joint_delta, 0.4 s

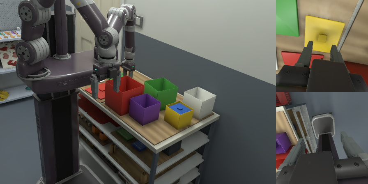R joints -30 11 14 113 0 42 30, 348 -19 1139, 0 0 -100, 0 -100 0, 94. L joints 121 56 20 88 0 16 -29, -147 534 868, 0 0 -100, 100 2 0, 47. Torso joints 830. Base. Camera 1075 -558 1619, -63 63 -46, 67 74 9

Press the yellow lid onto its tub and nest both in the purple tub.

L499511501492500496502500 B500500500
